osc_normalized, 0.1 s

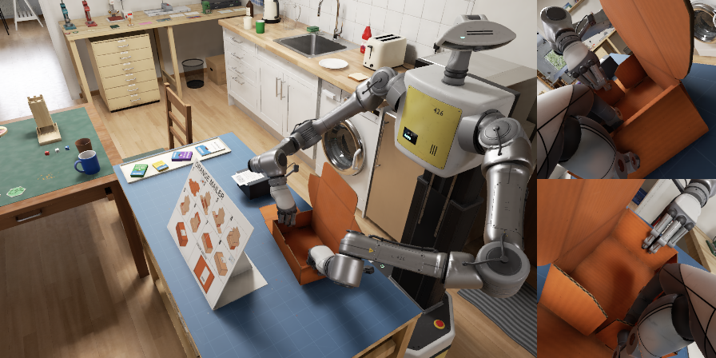R 559 -130 48, 5 -1 -100, 12 99 0, 0, tips 18 43 122, 20 57 123, 7 49 67, -11 46 60. L 575 106 47, 1 -25 -97, 14 96 -24, 3, tips 18 -44 132, 25 -63 135, 6 -63 135, -11 -48 61. Base. Camera 1076 748 992, -37 -72 -59, -89 46 -1

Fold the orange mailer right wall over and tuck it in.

[0.002, -0.003, 0.004, 0.000, 0.000, 0.000, 1.00, -0.013, -0.088, 0.044, -0.019, 0.069, 0.050, 0.000, 0.000, 0.000, 0.000, 0.000, 0.000, 0.001, 0.000, 0.024, 0.000, 0.000, 0.000, 0.99, 0.000, 0.000, 0.000, 0.000, 0.000, 0.000, 0.000, 0.000, 0.000, 0.000, 0.000, 0.000, 0.000, 0.000, 0.000]
